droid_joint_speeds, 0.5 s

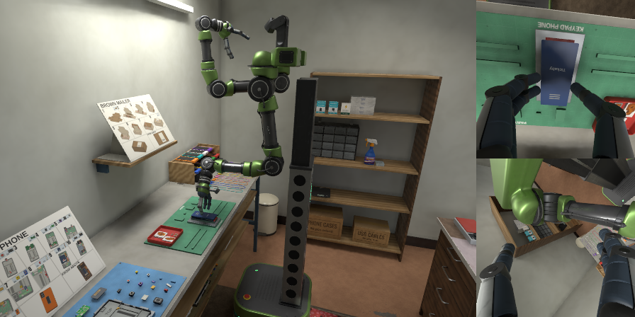R joints -34 80 95 7 100 -3, 306 -111 1761, -57 -42 -71, 50 51 -70, 126, tips 0 -75 146, 12 74 147, -12 74 147. L joints 3 -17 106 -40 -87 -92, 364 300 931, 0 0 -100, 0 100 0, 46, tips 0 32 146, 12 -31 147, -12 -31 147. Torso joints 823. Base. Camera -202 1627 1694, 26 -91 -31, -96 -28 2

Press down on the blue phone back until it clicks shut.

[0.00, 0.00, 0.00, 0.00, 0.00, 0.00, 0.00, 0.000, 0.000, 0.000, 0.000, 0.000, 0.000, 0.000, 0.000, 0.000, -0.04, -0.13, 0.41, -0.01, -0.24, -0.15, 0.29, 0.000, 0.028, 0.000, 0.000, -0.028, 0.000, 0.000, -0.028, 0.000, 0.000, 0.000, 0.000, 0.000]
